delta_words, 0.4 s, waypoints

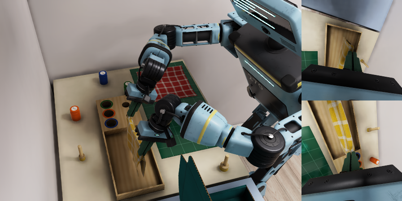R -71 898 868, -41 90 -16, -87 -44 -23, 2. L -23 901 682, -40 90 -16, -87 -43 -23, 2. Base. Camera 1066, 0 69 72, 100 -1 0

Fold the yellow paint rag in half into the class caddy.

R left 73 down 25 near 21 tipnear 3 tipleft 9 close 2 L left 74 down 25 near 20 tipnear 3 tipleft 9 close 2 B500500500
